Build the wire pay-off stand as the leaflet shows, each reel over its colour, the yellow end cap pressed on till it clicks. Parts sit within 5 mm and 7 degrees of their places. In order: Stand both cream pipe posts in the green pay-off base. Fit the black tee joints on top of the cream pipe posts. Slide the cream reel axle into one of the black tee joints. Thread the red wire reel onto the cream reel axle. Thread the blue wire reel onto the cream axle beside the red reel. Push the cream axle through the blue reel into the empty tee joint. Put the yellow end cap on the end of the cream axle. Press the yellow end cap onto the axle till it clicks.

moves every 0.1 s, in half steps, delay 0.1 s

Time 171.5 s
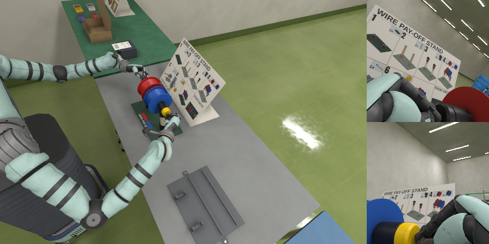C551 R500662389474544586579458545000t510529604i517536603m503543605e444673289 L465662448551518416414500449000t510460601i517467601m504458604e352674458

R502492483t501481500m500520500 L492454498
R508482470i500522499m500514499 L495448497m500510495
R513476460i498511498 L500446491
R512466454i498504500 L511460479
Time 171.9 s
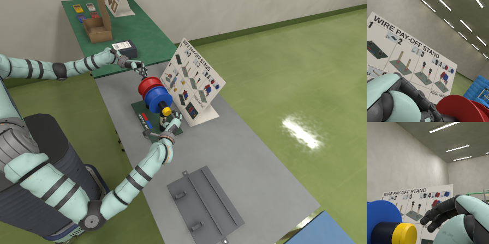C551 R501659384474544586578458545044t511510605i519567605m503566605e444672286 L464653447550518415414500449000t510459601i517467602m507456606e354669460

R508454453t501500500i499501500 L519480467t506481491
R502452456i500498500 L523496458
R498454463 L523502453t506483491i500507496m496511494
R497466474t501501500i500499500 L519504462t505491495i501503499m496508496
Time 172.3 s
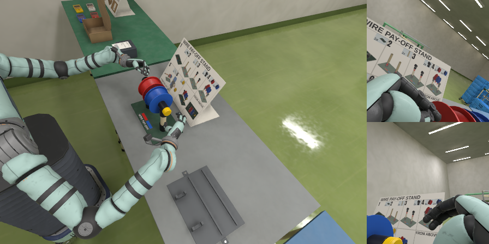C551 R503651374474544586578458545047t512509604i518569605m503568605e444666280 L469650439550518415414500449000t510458602i517466602m507455607e358668457

R497476483 L511500474t504500499i502498502m497505498
L504498487t504505501i502495503m500503499
R496494498 Lt502504501
hold
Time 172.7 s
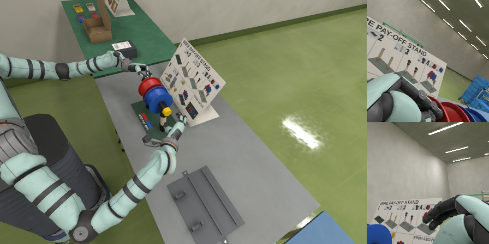C551 R503647371474544586578458545046t513510604i518568605m503568605e443665279 L472651434550518415414500449000t511461602i519463604m503457606e360668455

Lm501502499
Lt502502500
Li501497501
hold
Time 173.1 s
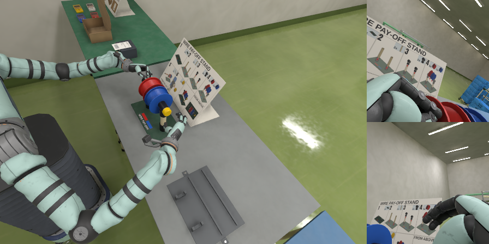C551 R503647371474544586578458545046t513510604i518568605m503568605e443665279 L472651434550518415414500449000t510462601i519463604m503457606e360668455

Lt501502500i502497501
hold
Li502498501m500503499
Li502497501
hold
Li501496501m500501499
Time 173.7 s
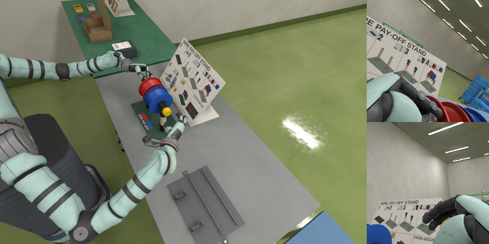C551 R503647371474544586578458545046t513510604i518568605m503568605e443665279 L472651434550518415414500449000t510463601i520463604m503458606e360668455

hold
hold
hold
Li502496502
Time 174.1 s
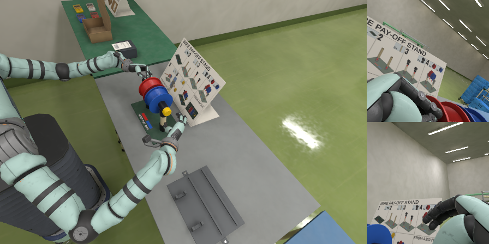C551 R503647371474544586578458545046t513510604i518568605m503568605e443665279 L472651434550518415414500449000t510463601i519464604m503457606e360668455

Lt500502501
Lt500502500m501502499
hold
Lt500501500
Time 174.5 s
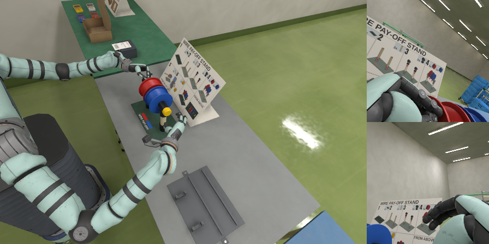C551 R503647371474544586578458545046t513510604i518568605m503568605e443665279 L472651434550518415414500449000t510464601i521460605m504458606e360668455

hold
Li499500500
hold
hold
Li499501500
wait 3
Lt500500501
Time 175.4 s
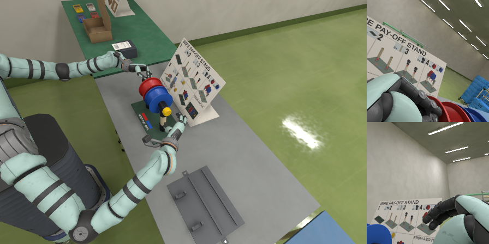C551 R503647371474544586578458545046t513510604i518568605m503568605e443665279 L472651434550518415414500449000t511464601i519460605m504458605e360668455

Li500501500
hold
Lt500499500
Li499501500
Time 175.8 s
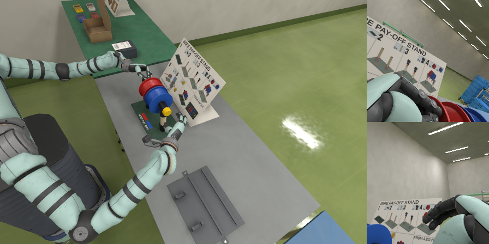C551 R503647371474544586578458545046t513510604i518568605m503568605e443665279 L472651434550518415414500449000t511464602i520460605m504458605e360668455

R496496504t500505500i500495500m500495500 L495496502
R495496511 L491494509i499502499
R490498520t500505500i500495500m500495500 L485492517
R487498531t500504500i500496500m500495500 L477490529
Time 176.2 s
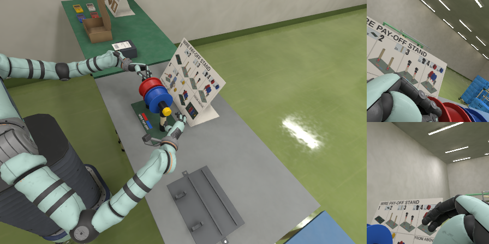C551 R502647373474544586578458545037t513514604i518564605m503564605e444665280 L471650436550518415414500449000t510464602i519461604m504458605e359668457

R487498540t500504500i500496500m500495500 L469488540t500499500
R485498544t500504500i500496500m500495500 L459484547
R484498546t500504500i500496500m500495500 L450480551t500501500i501498501m500500499
R482500545t500504500i500496500m500495500 L441474551t500511501i501489503m500491501
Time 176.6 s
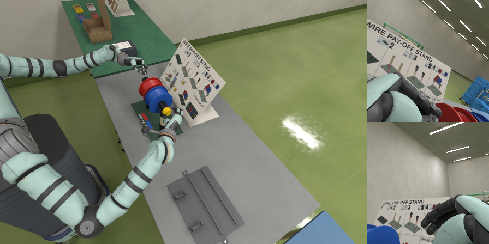C551 R500648383474544586578458545027t513519604i518559605m503558605e447664283 L463647447550518415414500449000t510465602i519462604m504458605e352668462

R481500542t500504500i500496500m500495500 L437474549t499522501i502478503m500481502
R483500538t500504500i500496500m500495500 L442476545t500525501i500474501m500475500
R483502534t500504500i500496500m500495500 L453480537t501517500i499478499m500482499
R483502530t500504500i500496500m500495500 L468484524t502509500
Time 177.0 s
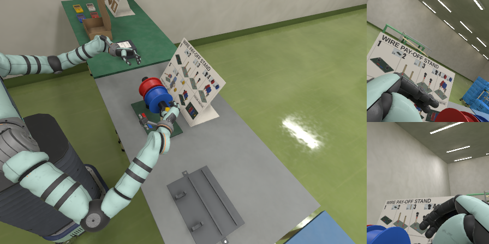C551 R497649392474544586578457545017t513523605i518554605m503552605e449663287 L451643457551518416414500449039t510488603i520438607m504435606e343667469

R482502527t500504500i500496500m500495500 L481490511
R481502524t500505500i500496500m500495500 L489494504t501501501
R482502522t499505500i500495500m500495500 L496496500i499499500
R482502522t499505500i500495500m500495500 Lt501499501
